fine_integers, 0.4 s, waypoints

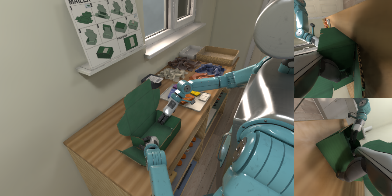R 488 -118 26, 39 3 -92, 1 100 4, 28, tips 15 33 124, 21 77 126, 3 75 125. L 485 97 28, 82 -1 -58, 1 100 -1, 0, tips 14 -39 124, 20 -52 125, 3 -51 124. Base. Camera 130 499 686, 49 -65 -58, -82 -57 -6
48764,-11801,2604,244,27373,523,2753,1501,3347,12412,2101,7729,12563,329,7471,12531,48484,9711,2844,28,21850,-87,0,1442,-3924,12384,1963,-5161,12518,331,-5066,12437,0,0,0

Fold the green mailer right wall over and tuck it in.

48883,-12155,2332,534,27347,1334,0,1803,5443,11380,2008,5669,12068,476,6373,12241,48206,9812,1519,73,21663,-61,0,1890,-6660,11113,1955,-3383,11646,443,-4318,12004,-11,34,-1
